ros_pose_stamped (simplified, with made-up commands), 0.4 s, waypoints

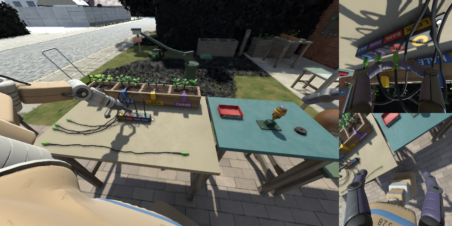R 359 -178 1218, 37 24 -90, -13 -94 -31, 126, tips 0 -74 146, 0 74 147. L 461 543 877, 61 -5 -79, 6 100 -2, 8, tips 0 13 130, 0 -12 131. Base. Head 29 42. Camera 95 42 1359, 65 35 -67, 48 -88 0
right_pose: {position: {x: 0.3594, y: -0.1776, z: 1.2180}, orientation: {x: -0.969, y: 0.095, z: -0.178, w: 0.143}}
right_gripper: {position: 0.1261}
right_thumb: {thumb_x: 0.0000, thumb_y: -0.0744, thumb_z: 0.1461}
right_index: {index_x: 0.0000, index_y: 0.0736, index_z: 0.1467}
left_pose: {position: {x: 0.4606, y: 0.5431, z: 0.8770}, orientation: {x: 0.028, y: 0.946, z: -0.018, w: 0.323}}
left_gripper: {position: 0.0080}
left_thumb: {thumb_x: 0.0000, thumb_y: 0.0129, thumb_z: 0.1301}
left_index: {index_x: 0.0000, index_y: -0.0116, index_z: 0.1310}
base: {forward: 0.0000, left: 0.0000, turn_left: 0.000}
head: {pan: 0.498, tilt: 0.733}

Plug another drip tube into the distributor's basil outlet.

right_pose: {position: {x: 0.3594, y: -0.1775, z: 1.2181}, orientation: {x: -0.969, y: 0.095, z: -0.178, w: 0.144}}
left_pose: {position: {x: 0.4615, y: 0.5449, z: 0.8717}, orientation: {x: 0.027, y: 0.944, z: -0.020, w: 0.328}}
left_gripper: {position: 0.0000}
left_thumb: {thumb_x: 0.0000, thumb_y: 0.0012, thumb_z: 0.1225}
left_index: {index_x: 0.0000, index_y: 0.0072, index_z: 0.1179}
base: {forward: 0.0001, left: -0.0001, turn_left: 0.000}
